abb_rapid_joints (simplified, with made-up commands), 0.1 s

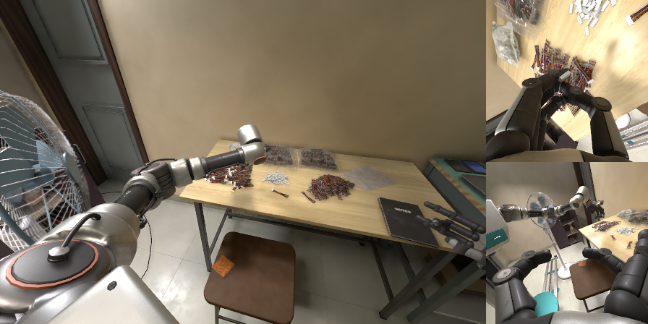R joints 87 36 -129 63 27 86 158, 633 -154 992, -23 97 7, 93 24 -26, 45, tips 0 -32 129, 23 102 129, 0 30 131, -23 102 130. L joints 60 47 -60 88 41 -86 82, 726 472 877, 39 31 -87, -57 -66 -49, 0, tips 0 -1 140, 23 -3 146, 0 -12 149, -23 3 144. Torso joints 634. Base. Camera 122 53 1383, 67 49 -55, 59 -81 0
T_ROB_R: MoveAbsJ [87.0,35.8,-129.0,63.0,27.3,85.6,157.7], v10, fine, tool0;
T_ROB_R: g_MoveTo 44.7;
T_ROB_R: Set_thumb [0.0,-32.2,128.9];
T_ROB_R: Set_index [23.0,102.3,129.1];
T_ROB_R: Set_middle [0.0,30.2,130.6];
T_ROB_R: Set_ring [-23.0,101.8,129.9];
T_ROB_L: MoveAbsJ [60.1,46.8,-60.4,87.6,41.2,-86.3,82.0], v10, fine, tool0;
T_ROB_L: g_MoveTo 0.0;
T_ROB_L: Set_thumb [0.0,-0.8,139.6];
T_ROB_L: Set_index [23.0,-3.5,145.9];
T_ROB_L: Set_middle [0.0,-11.6,148.6];
T_ROB_L: Set_ring [-23.0,2.5,143.6];
Set_torso [633.7];
Set_base [0.0,0.0,0.0];

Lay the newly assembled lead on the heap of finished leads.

T_ROB_R: MoveAbsJ [86.9,35.7,-129.0,63.0,27.3,85.6,157.7], v10, fine, tool0;
T_ROB_R: g_MoveTo 45.1;
T_ROB_R: Set_thumb [0.0,-32.6,128.7];
T_ROB_R: Set_index [23.0,103.0,128.6];
T_ROB_R: Set_middle [0.0,29.9,130.4];
T_ROB_R: Set_ring [-23.0,103.5,128.3];
T_ROB_L: MoveAbsJ [61.6,45.5,-62.7,78.5,39.8,-83.7,74.2], v400, fine, tool0;
T_ROB_L: Set_thumb [0.0,-16.7,129.1];
T_ROB_L: Set_index [23.0,7.6,140.2];
T_ROB_L: Set_middle [0.0,10.7,137.7];
T_ROB_L: Set_ring [-23.0,7.9,140.8];
Set_base [0.0,-0.1,0.0];
